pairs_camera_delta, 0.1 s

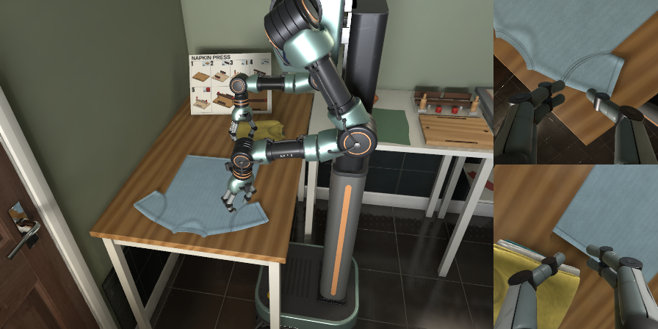R -12 -102 1556, 6 90 44, -90 24 -36, 32, tips 0 -25 146, 12 24 147, -12 24 147. L -27 130 1249, -9 69 72, 84 -34 42, 31, tips 0 25 145, 12 -24 146, -12 -24 146. Base. Camera 1740, -5 -80 -60

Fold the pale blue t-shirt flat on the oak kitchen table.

R: position x=+11 y=+16 z=+0 rotation rx=-1.2 ry=+4.5 rz=+2.5 grip=+1 thumb thumb_x=+0 thumb_y=-1 thumb_z=+0 index index_x=+0 index_y=+0 index_z=+0 middle middle_x=+0 middle_y=+0 middle_z=+0 | L: position x=+19 y=+0 z=+21 rotation rx=+1.1 ry=+2.9 rz=+3.5 grip=+1 index index_x=+0 index_y=+0 index_z=+0 middle middle_x=+0 middle_y=+0 middle_z=+0 | base forward=+0 left=+0 turn_left=+0.0
